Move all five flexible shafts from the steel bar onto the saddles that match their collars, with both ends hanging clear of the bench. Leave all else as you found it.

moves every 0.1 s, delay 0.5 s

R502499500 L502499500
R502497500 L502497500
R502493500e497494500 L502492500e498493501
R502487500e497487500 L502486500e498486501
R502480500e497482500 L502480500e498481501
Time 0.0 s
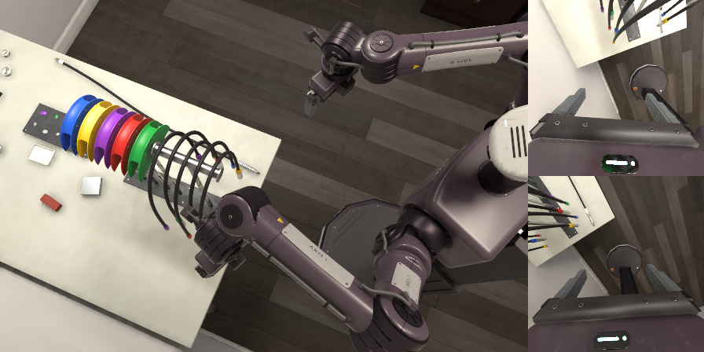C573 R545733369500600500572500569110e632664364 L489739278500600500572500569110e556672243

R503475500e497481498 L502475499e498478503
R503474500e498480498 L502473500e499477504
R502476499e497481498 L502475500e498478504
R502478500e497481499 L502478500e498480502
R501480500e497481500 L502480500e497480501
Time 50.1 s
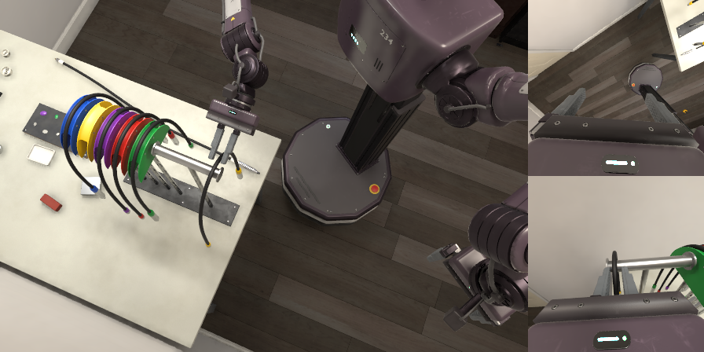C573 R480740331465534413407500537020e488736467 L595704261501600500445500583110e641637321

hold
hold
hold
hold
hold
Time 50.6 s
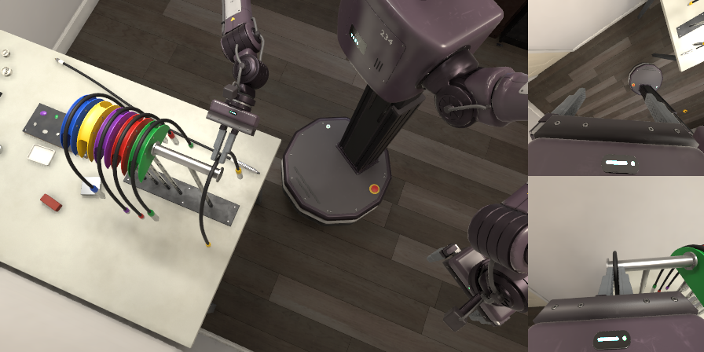C573 R480740331465534413407500537008e488736467 L595704261501600500445500583110e641637321

R500490503
R499480504
R498470504
R496464504
R496459505e488484486
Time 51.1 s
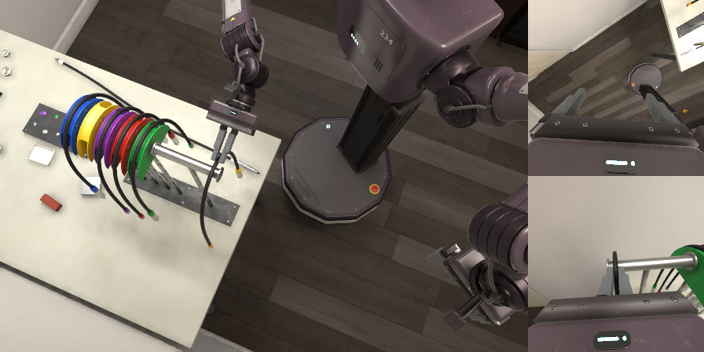C573 R480740331465534413407500537008e488736467 L595704261501600500445500583110e641637321

R497457505e487480484
R497454505e486478480
R496451505e486476478
R495448505e487472477
R495446505e488468478
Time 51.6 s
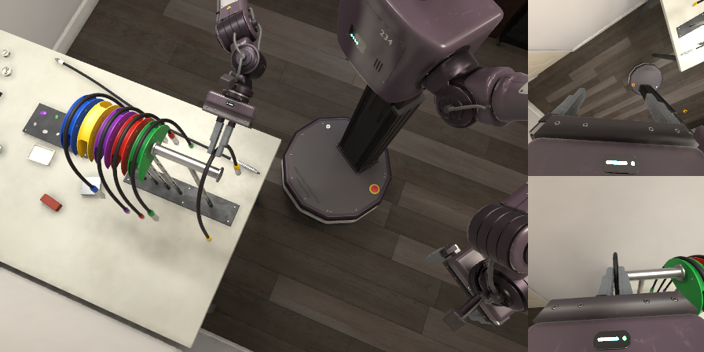C573 R479728332465534413407500537008e485733464 L595704261501600500445500583110e641637321

R495445506e489460485
R494445506e491450496
R492445507e495444505
R491445509e500444510
R488445510e504450511
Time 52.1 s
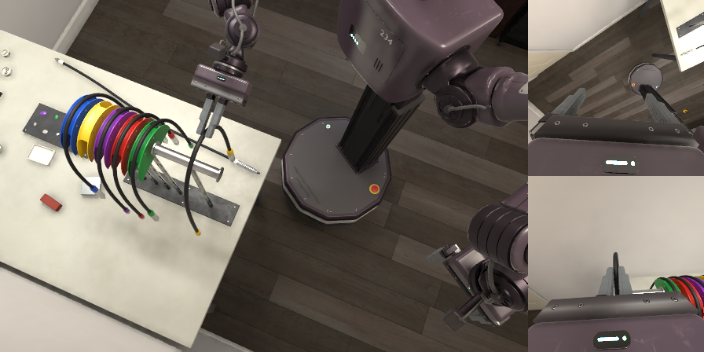C573 R476703334465534413407500537008e477720453 L595704261501600500445500583110e641637321

R483446511e506459508
R476451513e505473504
R470456515e504482500
R463463518e504486502
R459469520
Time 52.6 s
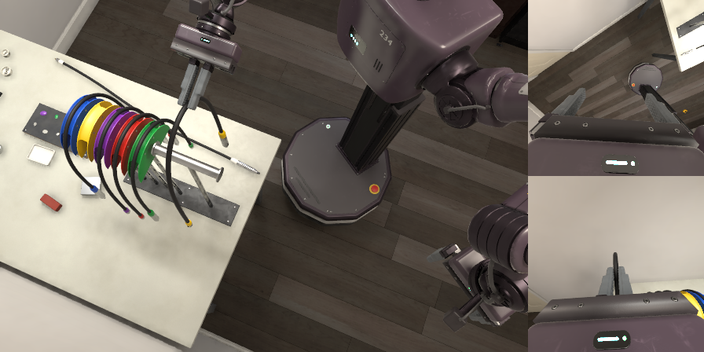C573 R472674336465535413407500537008e474692452 L595704261501600500445500583110e641637321

R455475522
R454480523
R453484523
R453487522e506485503
R456491520e506484502
